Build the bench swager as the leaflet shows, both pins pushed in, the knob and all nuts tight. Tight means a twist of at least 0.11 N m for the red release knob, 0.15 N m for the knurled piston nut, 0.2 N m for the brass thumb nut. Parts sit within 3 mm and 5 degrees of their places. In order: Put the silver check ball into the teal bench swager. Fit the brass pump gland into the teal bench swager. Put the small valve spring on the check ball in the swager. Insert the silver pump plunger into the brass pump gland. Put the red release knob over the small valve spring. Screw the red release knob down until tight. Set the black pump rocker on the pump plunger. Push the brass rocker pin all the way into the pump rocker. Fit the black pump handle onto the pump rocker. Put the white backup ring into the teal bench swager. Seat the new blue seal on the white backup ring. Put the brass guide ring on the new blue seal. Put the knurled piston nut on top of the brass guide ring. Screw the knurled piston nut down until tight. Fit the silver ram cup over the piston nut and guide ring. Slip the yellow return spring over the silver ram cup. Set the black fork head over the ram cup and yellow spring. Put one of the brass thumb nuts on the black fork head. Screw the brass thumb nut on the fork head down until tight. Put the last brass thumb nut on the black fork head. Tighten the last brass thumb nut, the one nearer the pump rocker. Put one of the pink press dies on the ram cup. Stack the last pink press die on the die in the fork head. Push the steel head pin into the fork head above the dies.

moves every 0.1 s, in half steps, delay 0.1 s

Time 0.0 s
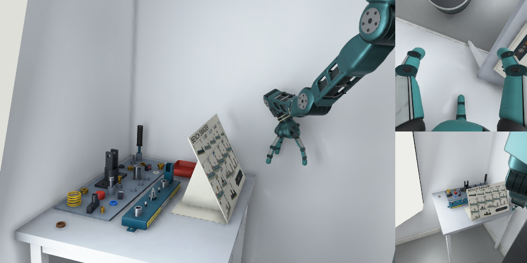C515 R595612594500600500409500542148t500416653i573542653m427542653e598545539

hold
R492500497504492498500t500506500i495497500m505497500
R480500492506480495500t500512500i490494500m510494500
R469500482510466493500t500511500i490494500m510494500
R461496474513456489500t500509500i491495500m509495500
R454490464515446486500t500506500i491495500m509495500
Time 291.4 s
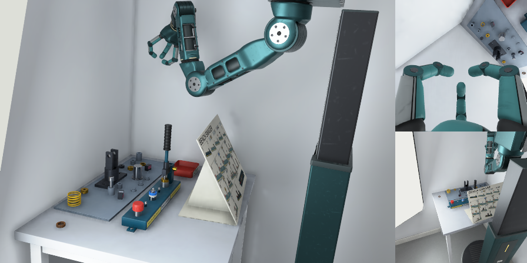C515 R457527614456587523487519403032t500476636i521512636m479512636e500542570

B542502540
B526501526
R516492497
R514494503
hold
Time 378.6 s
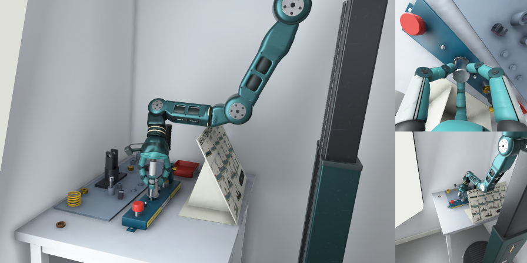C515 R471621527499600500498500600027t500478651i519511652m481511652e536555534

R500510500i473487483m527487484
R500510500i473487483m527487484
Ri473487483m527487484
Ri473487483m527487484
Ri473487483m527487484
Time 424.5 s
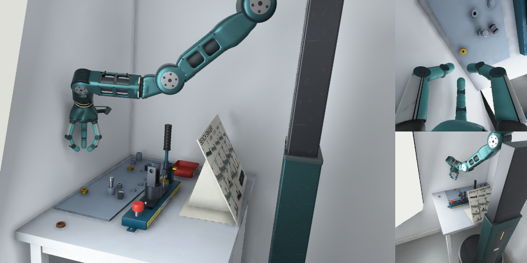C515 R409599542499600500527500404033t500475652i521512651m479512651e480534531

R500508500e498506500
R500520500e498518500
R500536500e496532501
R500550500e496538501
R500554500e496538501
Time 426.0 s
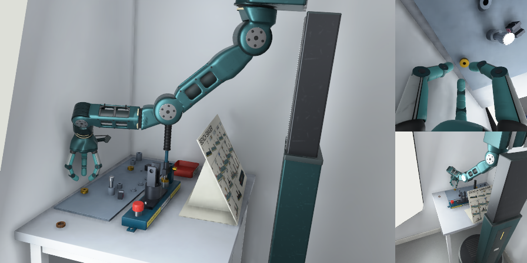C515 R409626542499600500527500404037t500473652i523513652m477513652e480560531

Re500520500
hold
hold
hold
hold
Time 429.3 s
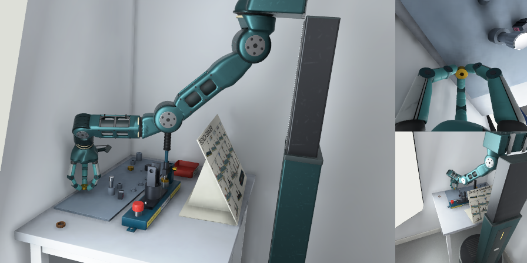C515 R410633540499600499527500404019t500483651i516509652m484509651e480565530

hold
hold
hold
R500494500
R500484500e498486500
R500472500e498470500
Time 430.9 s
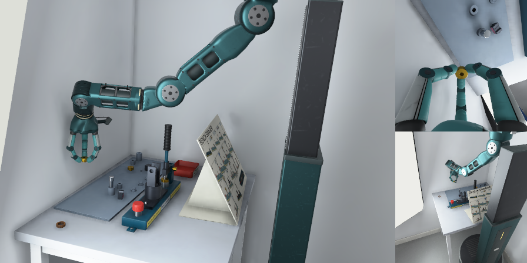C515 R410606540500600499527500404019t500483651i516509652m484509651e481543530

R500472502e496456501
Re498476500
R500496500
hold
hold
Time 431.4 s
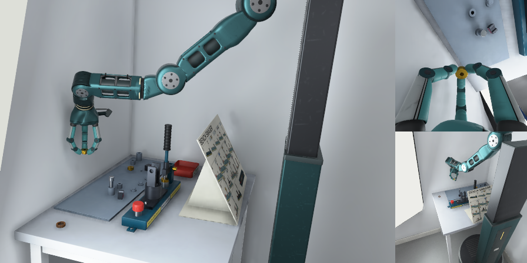C515 R410601540500600499527500404019t500483651i516509652m484509651e481534530

hold
B500500499
Ri483489490m515493492 B498500493
Ri483489490m515493492 B495500482
R502500502i483489490m515493492 B492500467
R503498504t500511495i483489489m515493492 B489500454
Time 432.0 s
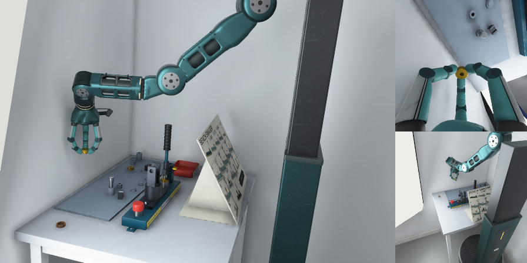C515 R411601543500600500525500403019t500483651i516509652m484509651e481535531

R503498503500502500500i483489489m515493492 B485501442
R503496503i483489490m515493492 B483501433
R503498501i484489490m515493492 B481501426
Ri484489490m515493492 B480501423
R500500500i484489490m515493492 B479502421
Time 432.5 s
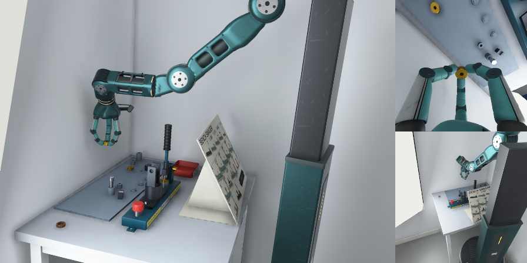C515 R424600572500600500503500400019t500483651i516509652m484509651e490535545

Ri484489490m515493492 B480502420
Ri484489490m515493492 B481502423
Ri484488490m515493492 B482501431
Ri484488490m515493492 B484501439
Ri484488490m515493492 B486501448
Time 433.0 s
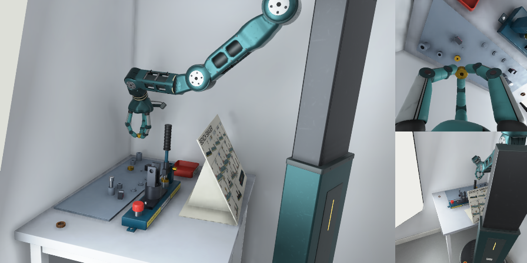C515 R450600603499600500476500403019t500483651i516509652m484509651e506535560

Ri484488490m515493492 B489501458
R497500497i484488490m515493492 B493500472
Ri484488490m515493492 B497500487
R496500499i484488490m515493492 B498500501
Ri484488490m515493492 B495500517
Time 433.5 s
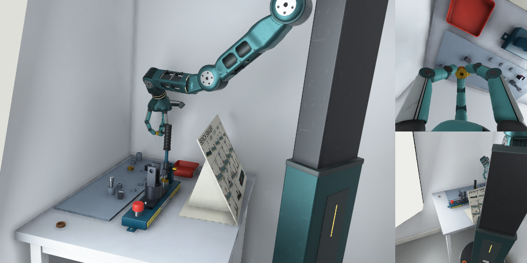C515 R465600615499600500463500407019t500483651i516509652m484509651e515535565

Rt501512495i484488490m515493492 B491500532
R500498494500498500500t501512495i484488490m515493492 B486500547
Rt501512495i484488490m515493492 B482499559
R502496493i484488490m515493492 B479499569
Rt501512494i484488490m515493492 B477499575
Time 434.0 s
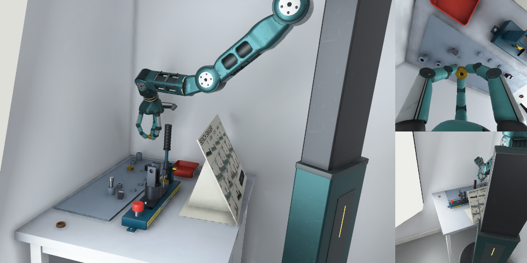C515 R457601597500600499476499403019t500483652i516509652m484509651e513535553

R500500500t501512494i484488490m515493492 B476499577
Rt501512494i484488490m515493492 B476499578
Ri484488490m515493492 B478499575
R500498500i484488490m515493492 B480499569
Ri484488490m515493492 B482499560
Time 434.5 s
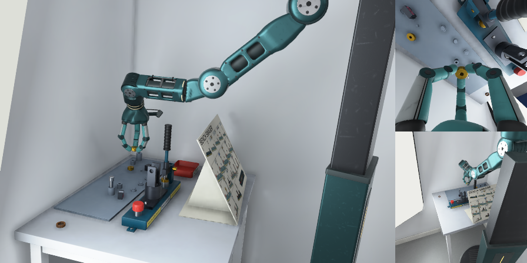C515 R450601553500600500502500400019t500483652i516509652m484509651e515534526

Ri484488490m515493492 B486499547
R499500504i484488490m515493492 B490500531
Rt501512494i484488490m515493492 B495500515
R500502508t501512494i484488490m515493492
Rt501512494i484488490m515493492
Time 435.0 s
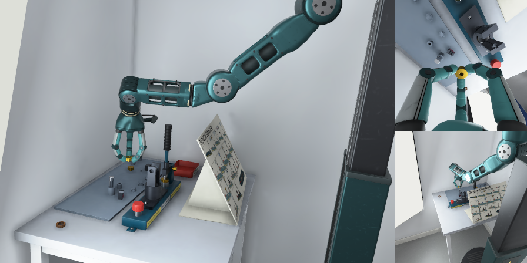C515 R450600528500600500517500401019t500483652i516509652m484509651e519534511

R499502502t501512495i484488490m515493493
Rt501512495i484488490m515493493
Rt501512495i484487490m515493493
Rt501512494i484487490m515493492
Ri483487489m516492491
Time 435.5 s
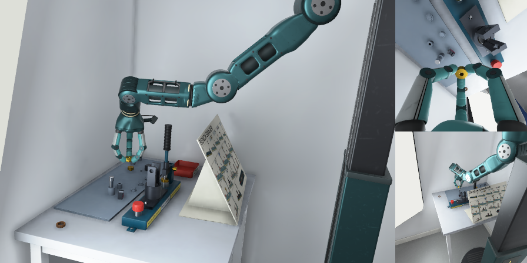C515 R450601529500600499517499401019t500483652i516509652m484509652e519535512

Rt501513493i483487489m516492491
Rt501513494i483487489m517492491
Rt501513494i482486489m517492491
R503498497t501513493i482486488m517492490
R509494487500496500500t501514493i482486488m518492490
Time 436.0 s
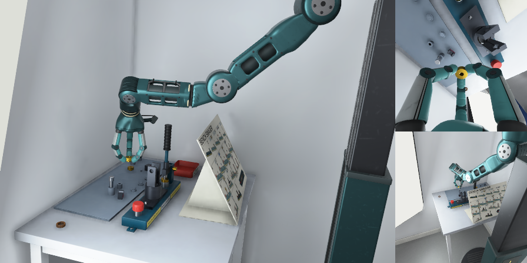C515 R450601529500600499517499401019t500483652i516509652m484509651e519535512

R516496475500492500500t501514493i481486488m518491490
R526516459499486498500t501514493i481486488m518492490
R538544450501480498500t501514493i481486488m518492490
R550564448502474499500t501514493i481486488m518492490
R555572453500470500500t501514493i481486487m518492490
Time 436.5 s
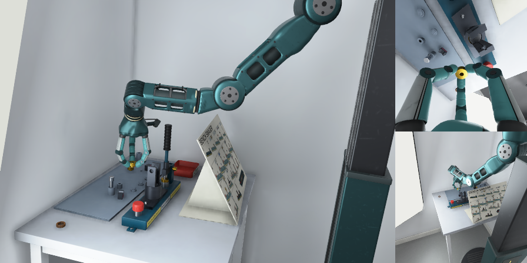C515 R455604522501600500526499403019t500483652i516509652m484509651e525540508

R554570464498472501500t501514493i481486487m518492490
R543562475499478502500t501514493i481486487m518492490
R527554484499486502500t501514493i481486487m518492490
R512542492t501514493i481486488m518492490
R503522497t501514493i482486488m518492490
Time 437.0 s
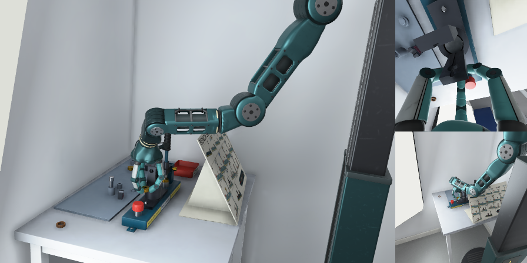C515 R467621513500600500545500411019t500483652i516509652m484509651e539549506

Rt501514493i481486488m518492490
Rt501514493i481486487m518492490
Rt501514493i481486487m517492490
Rt501514493i482486488m517492491
Rt501514493i482486488m517492491
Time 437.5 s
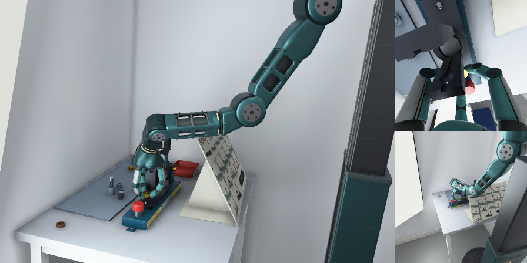C515 R468624513500600499546500411019t500483652i516509652m484509651e539549506

R500506500t501514493i481486488m517492491
R500516500t501514493i481485487m517492490
R500520500t501514493i481485488m517492491
R502520499t501514493i482486488m517492491
R502514499500498500500t501514493i482486488m517492491
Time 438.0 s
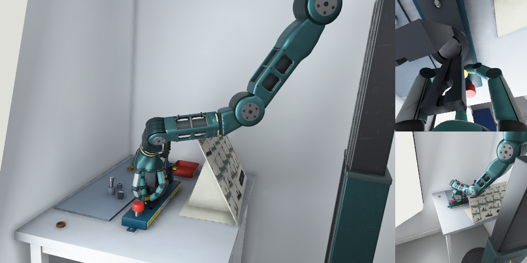C515 R467627513500600499546499411019t500483652i516509652m484509651e538549506

Rt501514493i481485488m517492491
Rt501514493i481486487m518492490
Rt501513494i481486488m518492490
Rt501512494i483487489m517492491
Rt500506498i492494496m508496497
Rt500499500i500500501m500500501
Ri501500500m499500500
Rt500498499i501501499m499501499
Rt500498499i502501499m499501499
Rt500496500i503502500m497502500
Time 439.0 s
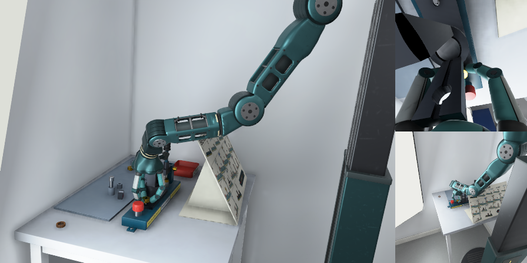C515 R468628513500600499547500412023t500481652i517510652m482511652e538549506

hold
R500500500
Rt500498500i502501500
hold
R500490500
R500474500
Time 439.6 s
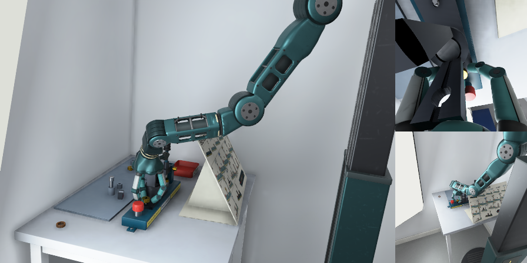C515 R468628513500600499547499412031t500477652i520512652m479512652e538549506

R500474500t500499501
hold
Ri501500501
hold
Rt500499500i501501500m499501500
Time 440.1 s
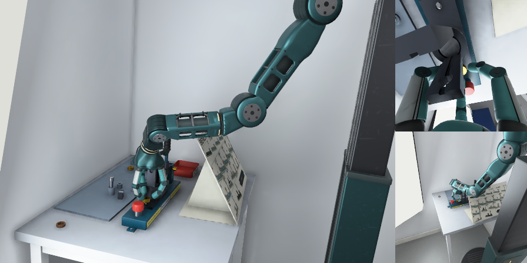C515 R468624513500600499547499412033t500475653i521512652m479512652e540550506

R499486498500498500500t500493500i506503500m494504500
R499470498500496500500t500488500i510506500m489506500
R501468496501484498500t500488500i510506500m490506500
R505480495504468493500i507504500m493504500
R505492490505452490500
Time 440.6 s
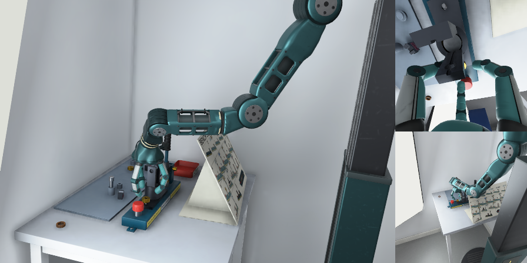C515 R468619512501600500553500415056t500463653i531518652m469518652e541550506

R506498486505444488500
R506504486505442488500
R506508486505440488500
R507514488505446488500
R505518490505454488500
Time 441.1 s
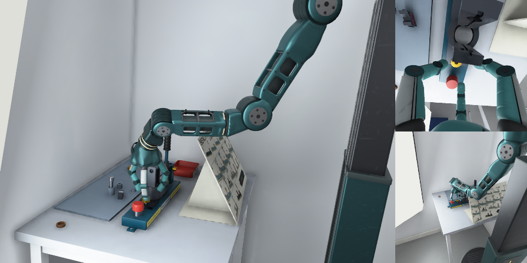C515 R470620509510599508587495451060t500461653i533519652m467519652e544552506

R504526493502468493500
R501534496501482498500
R502530499499494498500
hold
hold
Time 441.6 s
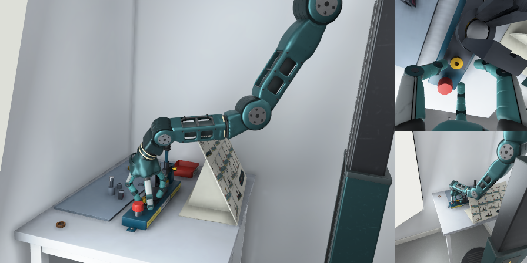C515 R471626508513598512595491470060t500461653i533519652m467519652e543551505

R500500500
hold
hold
R500500494
R502502485
R510502478
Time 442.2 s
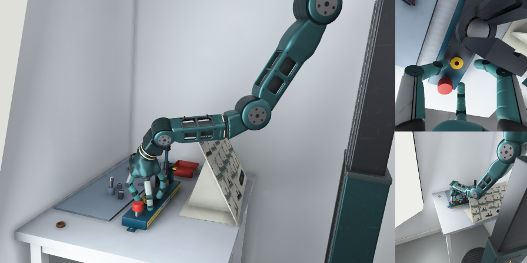C515 R471626507513598512595491469060t500461653i533519652m467519652e543551505

R523502477
R527502501
R524500533
R513500559
R504502574
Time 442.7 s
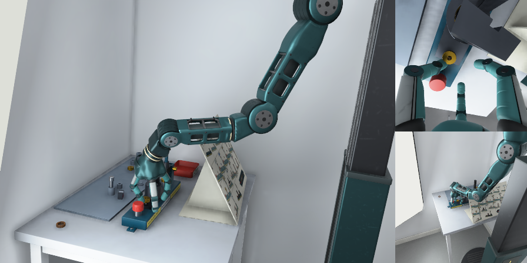C515 R474626506511599510595492470062t500459653i533519652m467519652e548553506

R489504549503504497500t500507499
R460500493t500508499
R471496448t500502500
R514500432
R539504464t500499500
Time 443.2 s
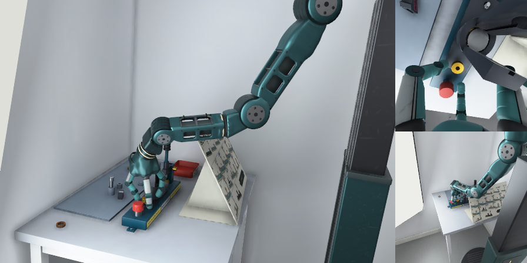C515 R470627508513598512595492469059t500463653i533519652m467519652e542551506

R534500517
R517498558
R504500574
R488504553
R459502495t500508499
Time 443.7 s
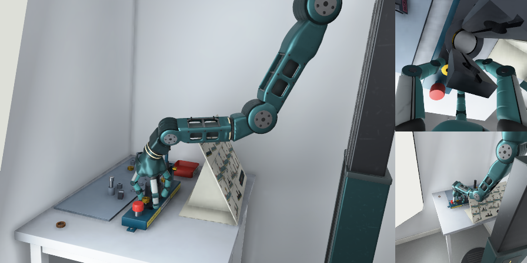C515 R475627513513598512595492470062t500458653i533519652m467519652e549554508

R469496449t500502500
R516498431
R539502464t500499500
R535500519
R517498558
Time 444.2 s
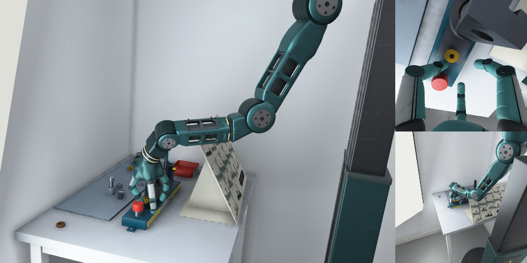C515 R474627505512598513595492469060t500462653i533519652m467519652e546553505

R504500574
R488504551t500506499
R459502495t500508499
R469496449t500502500
R516500431
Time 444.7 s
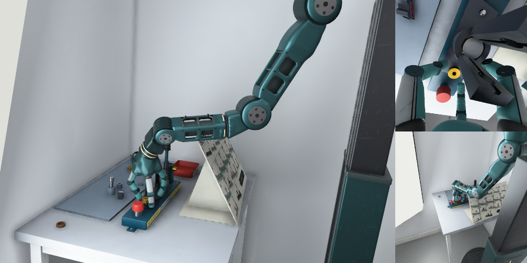C515 R470627512512599512595492469059t500462652i533519652m467519652e544552507

R539502464t500499500
R535500519
R517498560
R504500574
R488504551t500506499
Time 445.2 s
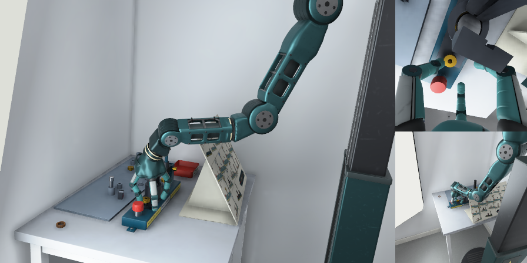C515 R474626509511599512595493471065t500454653i533519652m467519652e549554506

R459502493t500508499
R469498449t500502500
R516500431
R540502464t500499500
R535498519
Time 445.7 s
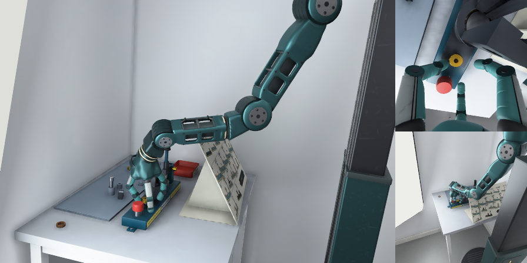C515 R473627504513598512595492469060t500462653i533519652m467519652e544552505

R517498558
R504500574
R487504549t500506499
R459502493t500508499
R469496449t500502500
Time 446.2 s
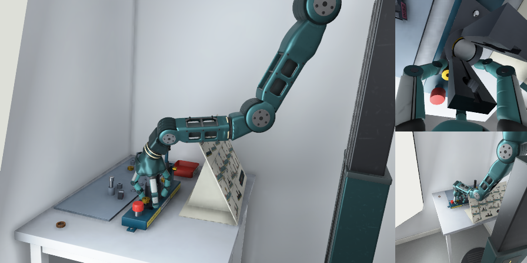C515 R472627514512599512595492469060t500461652i533519652m467519652e547553508

R516500431
R535502446t500499500
R522500477
hold
hold
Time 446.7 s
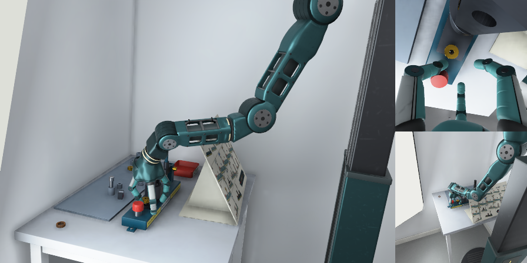C515 R474627502512598512595492469060t500462652i533519652m467519652e546553504

hold
hold
hold
R499500498
hold
